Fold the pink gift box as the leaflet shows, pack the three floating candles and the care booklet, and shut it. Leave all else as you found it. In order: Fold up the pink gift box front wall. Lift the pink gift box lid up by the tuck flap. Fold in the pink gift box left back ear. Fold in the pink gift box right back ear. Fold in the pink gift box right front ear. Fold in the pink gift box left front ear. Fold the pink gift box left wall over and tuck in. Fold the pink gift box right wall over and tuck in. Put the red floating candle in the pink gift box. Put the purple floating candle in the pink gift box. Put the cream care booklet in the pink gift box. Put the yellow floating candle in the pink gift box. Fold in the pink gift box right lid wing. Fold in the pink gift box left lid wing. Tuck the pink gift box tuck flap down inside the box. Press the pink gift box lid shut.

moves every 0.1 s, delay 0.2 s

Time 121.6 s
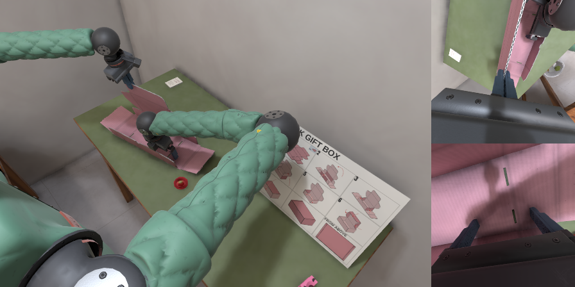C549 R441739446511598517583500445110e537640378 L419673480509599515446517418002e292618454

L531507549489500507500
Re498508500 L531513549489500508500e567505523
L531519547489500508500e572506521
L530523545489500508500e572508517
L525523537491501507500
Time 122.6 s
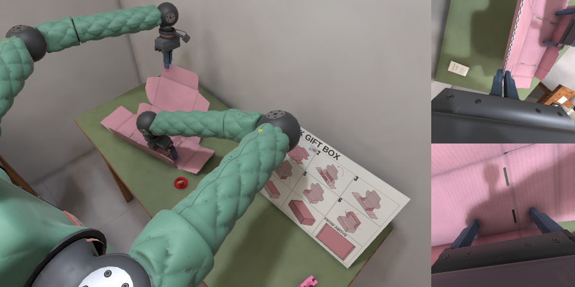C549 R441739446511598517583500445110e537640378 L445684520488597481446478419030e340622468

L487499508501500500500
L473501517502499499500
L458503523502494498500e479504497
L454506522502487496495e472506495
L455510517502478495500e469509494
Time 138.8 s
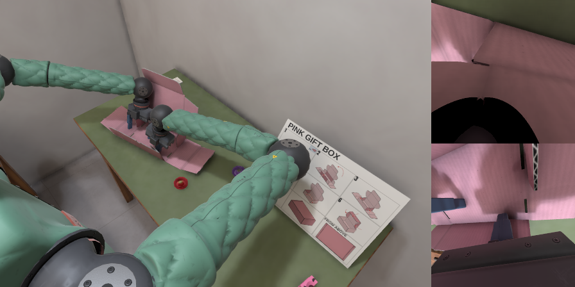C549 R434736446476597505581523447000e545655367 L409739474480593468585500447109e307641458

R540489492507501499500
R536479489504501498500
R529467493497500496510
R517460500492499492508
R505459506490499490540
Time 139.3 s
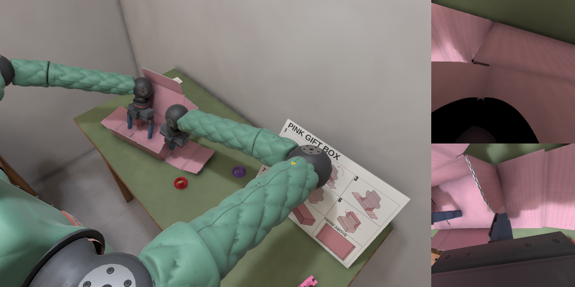C549 R452729444478597512581525447000e557648357 L409739474480593468585500447109e306641458

R493468509490499489536
R486484510490500489540
R486505506490500493538
R490522502491500500500
R497534498489500505500
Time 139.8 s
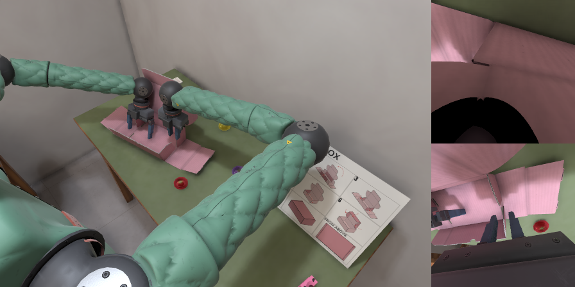C549 R452715448495600495584502446047e547636371 L409739474480593468585500447109e307641458

R499537497487500508500
R500536498486500509500
R500534499486500509500
R500524500489500507500e484525504
R499513498493500505500e488515504
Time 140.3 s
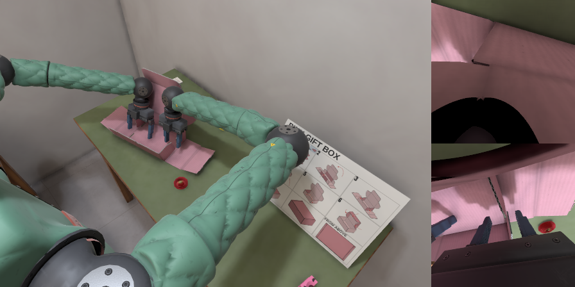C549 R450733448484595473584499446052e541652372 L409739474480593468585500447109e307641458

R500505497
R500505497498500501500
R500506497498500501500
hold
hold
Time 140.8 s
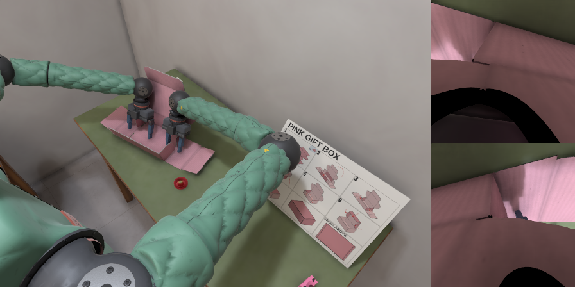C549 R450737448479592466584499446052e539654372 L409739474480593468585500447110e307641458

hold
L493491493506501496500
L488474490513501491472
L483454491517500486500
L482445491516499484460e446476474
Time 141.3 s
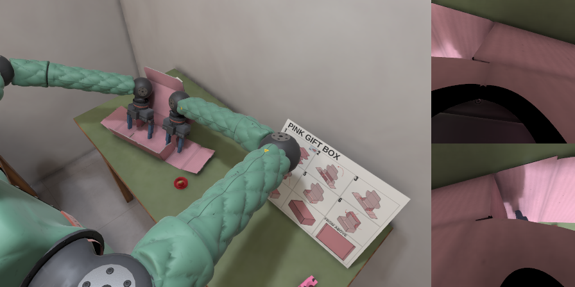C549 R450738449479592467584499446052e539654372 L407737473483595474584500446110e299638455

R498504492 L478448485514499484460
R497505491496500502500 L476461476512499485460
R497506491496500503500 L474479465510500487460
R497506491496500503500 L476496460507500489460
R498506492 L485516466505500492474
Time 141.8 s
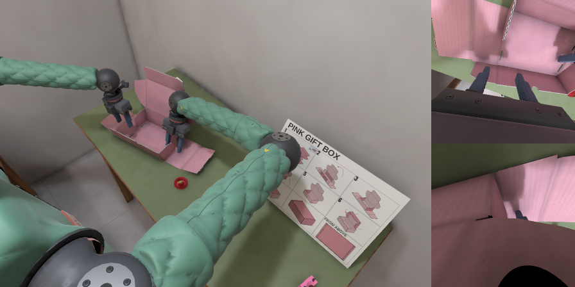C549 R449737448478591466584499446052e539655372 L395714463512599501583490446026e268628438

L496529480504499494500
L506530497503500497500
L512522509e516507514
L514512515
R499506495 L513504516
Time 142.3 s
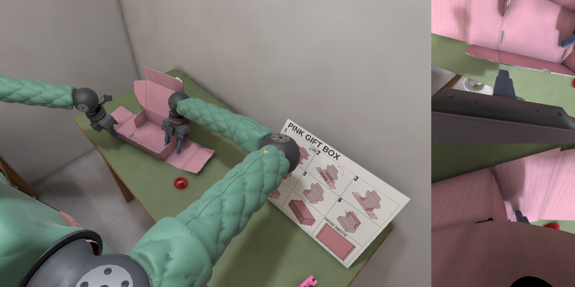C549 R449737447478591465584499446052e539655372 L393725456521598507582486445000e263631433

L507500510
hold
hold
hold
R499506495496500502460 L502499500
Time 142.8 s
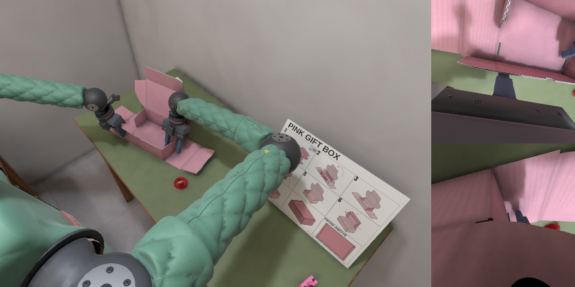C549 R449737447478591465584500446052e540655372 L396727460521598507582486445000e267632436

R499506495496500502460 L502499501
R499506495497500502460
R499506495497500502462
hold
hold
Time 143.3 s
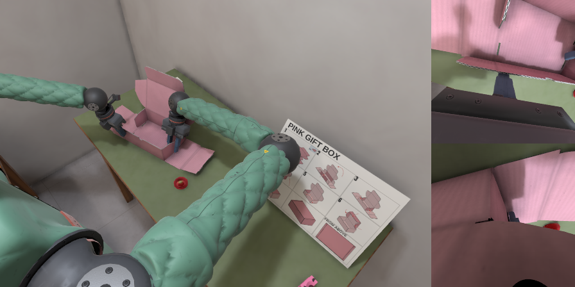C549 R449737447478591465584499446013e539655372 L396727461521598507582486445000e267632436

R500507494
L499499499500500499500
L486500498498501498500
L471502499496501498500
L460503508493501497500
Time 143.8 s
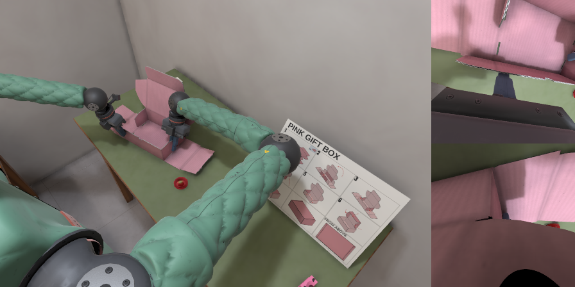C549 R449737447478591465584500446003e540655372 L396727461522597507582485445000e265631435

L461504519491502497500
L480503532491502499500
L503503539491501503500
L524504535493501504500e538509535
L533506526495501504500e542509536
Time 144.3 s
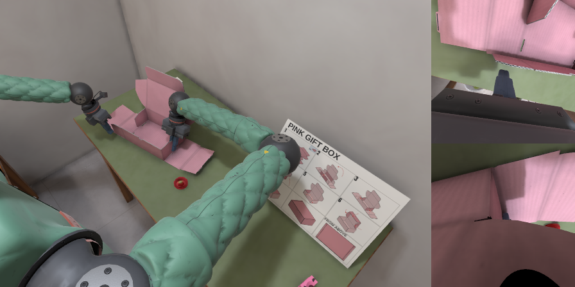C549 R449737447478591465584500446003e540655371 L381729470525597493580475445000e261630431

L537508513496501503500
L539510504497500503500
L537511493497500503500
L533510484497500503500
L523507478497500502500
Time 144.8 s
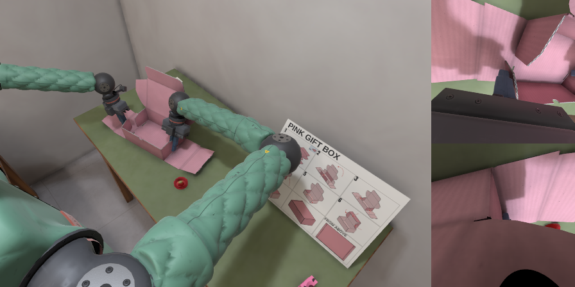C549 R449737447478591466584500446003e540655371 L398734480519597484581475447000e280635445

L517505474498501501500e516506509
L511503473
L507501474
L502500480
L500499485
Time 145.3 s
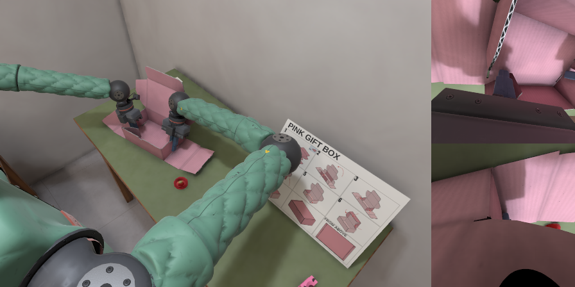C549 R449737447478591466584500446003e540655371 L408737468516597480581476447000e285638448

L500499493
L500499502
L499498517
L494497531501499499500
L485495535503499496500
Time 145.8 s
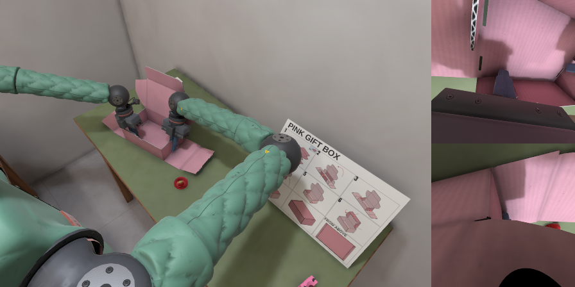C549 R449737447478591466584500446003e540655371 L408737465516597480581476447000e285638448

L473492531505499493500e480493488
L460485523503499493500
L451479517501499495500
L445481515499500497500
L445487518
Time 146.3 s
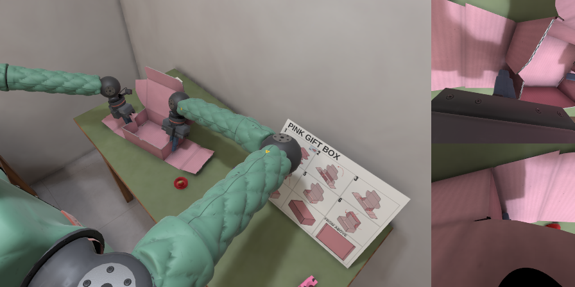C549 R449737447478591466584500446003e540655371 L395733480524596484580471447000e271633440

L442493522
L444496524e482492484
L451497521
L463497515
L480499507
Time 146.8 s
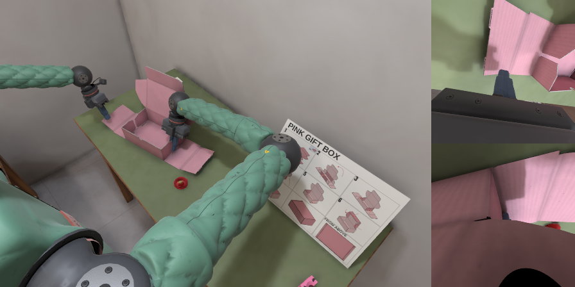C549 R449737447478591466584500446003e540655371 L367729491526595483579469447000e258628428

hold
hold
L501498499
L500500499
L500509500501500501500
L500519501502500503500
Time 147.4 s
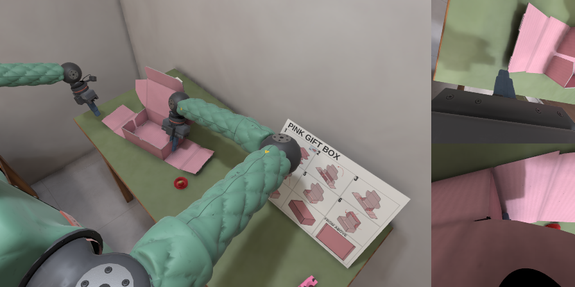C549 R449737447478591466584500446003e540655371 L359729495526595483579469447000e256628427

L500524502502500504500
L501523501502501503500
L508514496
L513504491
L513495491499500499500
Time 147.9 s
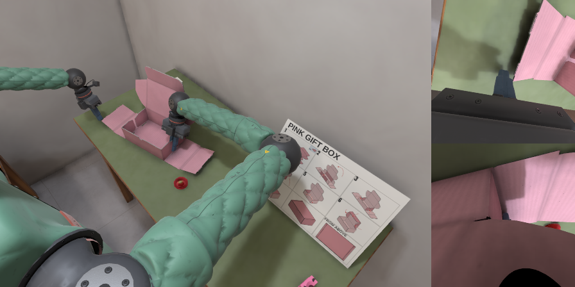C549 R449737447478591466584500445003e540655371 L359739496522596485580474446000e260631430

L508492494498500497500
L507489495497500495500
L509488494496500494500
L510487493496500494500
L512487492496500493500
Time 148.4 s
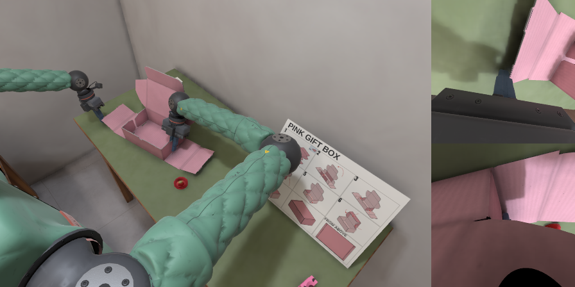C549 R449737447478591466584500445003e540655371 L364736493526595483579469447000e259631429

L514485490495500493500e504499504
L517483488495500492500
L519486486495500493500
L519492486496500494500
L516504489497500496500
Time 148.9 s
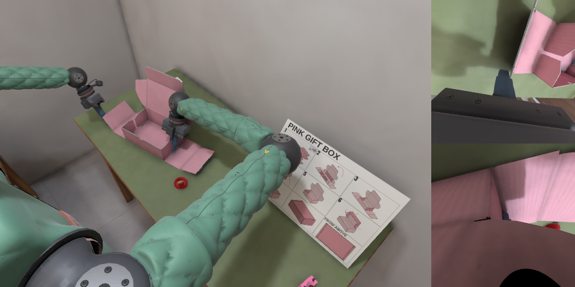C549 R449737447478591466584500446003e540655371 L370730488537589475574455450000e259630429

L511514492
L507521495
L505519496
L505506496500500499500
L505492495499500498500
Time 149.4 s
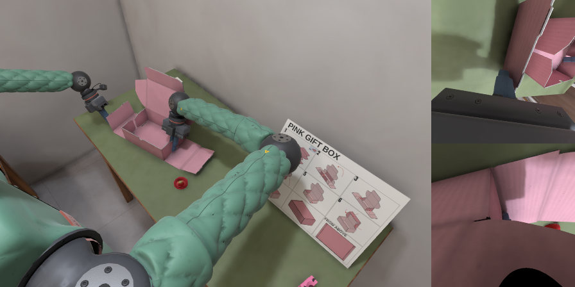C549 R449737447478591466584500446003e540655371 L376735485541587472572450452000e262633431

L507483494498500496500
L508481494497500495510
L510481493495500493507
L511483493495500492517
L511486493495500493500
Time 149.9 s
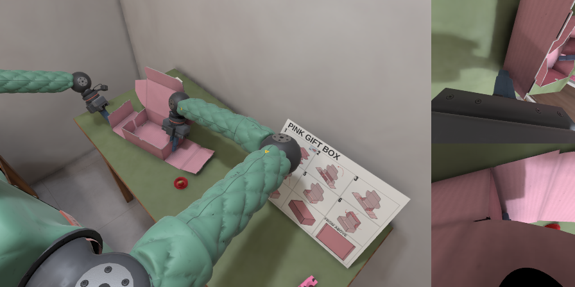C549 R449737447478591466584500446003e540655371 L378730483546583469569445454000e260632430

L511488492497500494531
L515488490498500496500e506500506
L520488487499500497508
L525486483500500500500
L528486481501500502500
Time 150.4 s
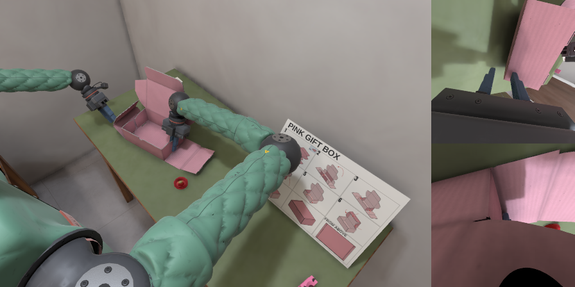C549 R449737447478591466584500446003e540655371 L384724479554576464563435458042e260632430

L527488481504500507500
L524493484507500512508
L520499486510500515500
L518504488511500516505
L513507491510500514500e521500518
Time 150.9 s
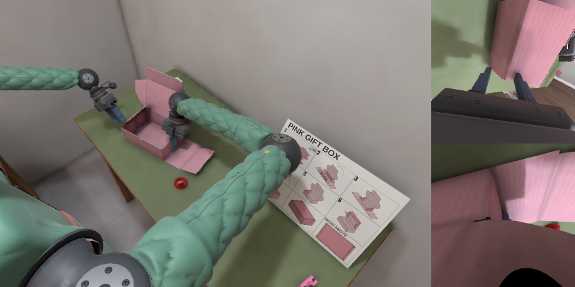C549 R449737447478591466584500446003e540655371 L396719471545584469570445454050e265631435

L508509494507500512500e521501517
L502511498503501512500e522502517
L499514500500502514494
L498517501498502517500
L498520500497502520489
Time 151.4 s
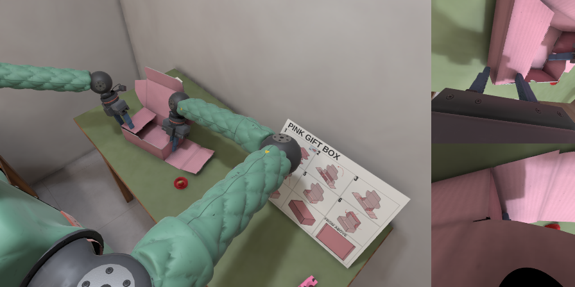C549 R449737447478591466584500446003e540655371 L401723468524595480579469448055e275631442

L499520500497503521500
L499519500496503521500
L499518500496502518500
L499517499496502514500
L499516498497501509500
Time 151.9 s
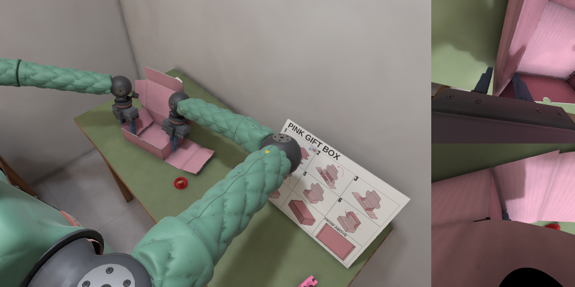C549 R449737447478591466584500446003e540655372 L400733469491596474583493445044e293635453

L499513498497500504494
L497512498e515506506
L496510499496501503486
L494504500497501502500
L493498501497500501490
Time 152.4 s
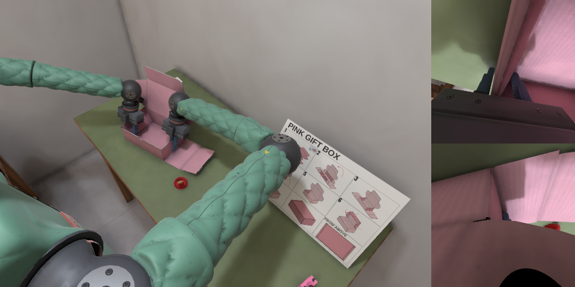C549 R449737447478591466584500446003e539655372 L400737469482595474583500445033e297635455

L491497502496499501490
L493498501496499502490
L494498501497499502490
L497498499498499502492
L497498499498499501500
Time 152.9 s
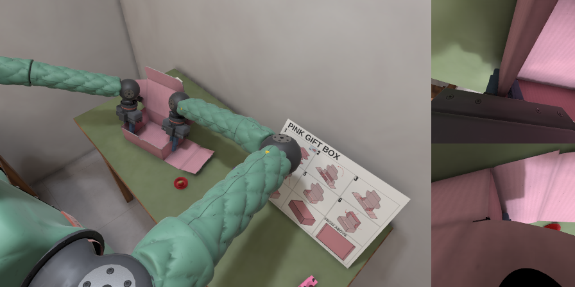C549 R449737447478591466584500445003e540655372 L398737470482595474582500443014e295635454

hold
hold
hold
hold
hold
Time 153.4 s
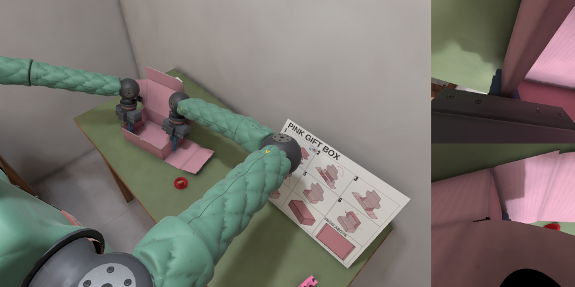C549 R449737447478591466584500446003e540655372 L397736471481594473583500444009e295635454

hold
hold
hold
R499507495496500501509 L498505498498500502500
L498511497496500503500
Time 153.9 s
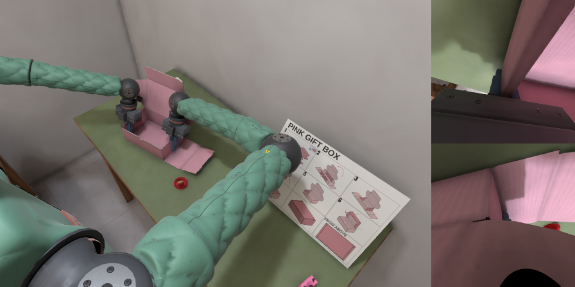C549 R449737447478591465584500446003e540655372 L397736471481594473583500444009e295635454

L498516497494500503500
L498521497493500504500
L497521497
L497519497494499504500
hold
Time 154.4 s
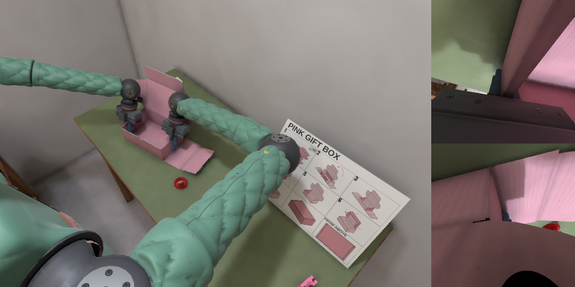C549 R449737447478591465584500446003e539656372 L397738470480594471583500444009e297636455

hold
hold
hold
hold
hold
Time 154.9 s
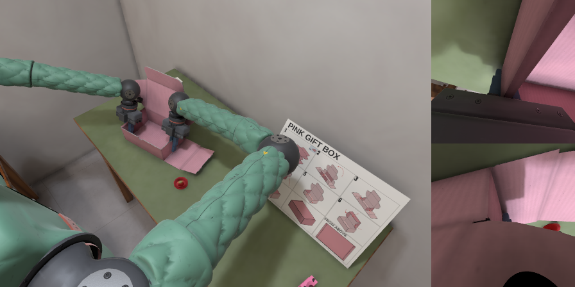C549 R449737447478591465584500446003e539656372 L397738471481594473583500444009e297636454

R499503496496499502537 L498512496494499504495
R499498496498500501540 L499507497496499502495
R499484497505501496500 L499503498497500501495
R499468497513501491527 L500500498499500501500
R501451499518501489500
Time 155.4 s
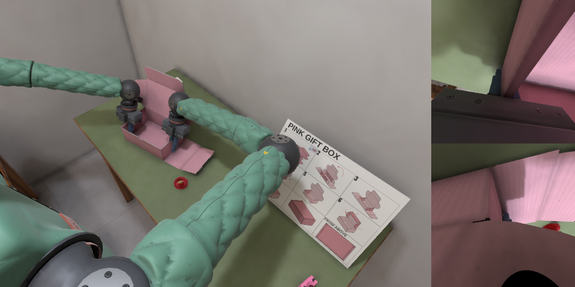C549 R449737447478592466584500445024e540654372 L397738471482595473583500444009e296636454

R503447497519501489490 L499499495
R511458490516501493500
R520476480513500499486
R531493469511500504500
R537503461510500507492 L501500498
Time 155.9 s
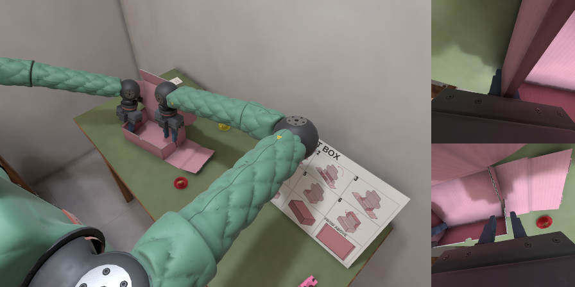C549 R451717445494600494583502444020e552636366 L397738471481595473583500444009e295636454

R540512458509501508500e545513442
R539516459508501508500e540514441
R537521461506500507500
R536525463505500507493
R531522469504500506500
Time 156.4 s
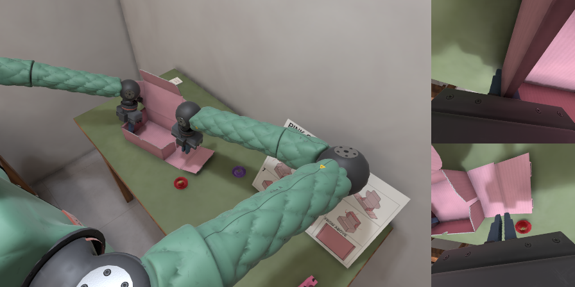C549 R470720426482598511581521445007e574640336 L398738471481595473583501444009e295636454

R524518476503500505500
R513510486
hold
hold
hold
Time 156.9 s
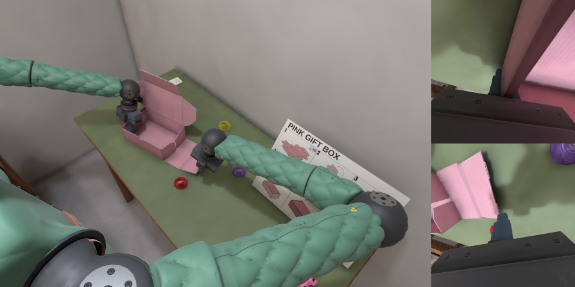C549 R481729414475595517579530447000e581645318 L397738471481595473583500444009e295636454

R500509499499500498500
R501519498498500496500
R501525497497500495500
R500522499497500496500e491507516
R493514503
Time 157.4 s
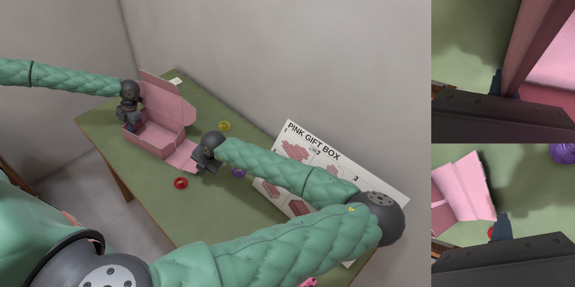C549 R481734414478596515580526446000e580648321 L397738471482595474583500444009e295636454

R488504507
R488497506501500501500
R492492504502500503500
R494489503504500505500
R494488503505500506500
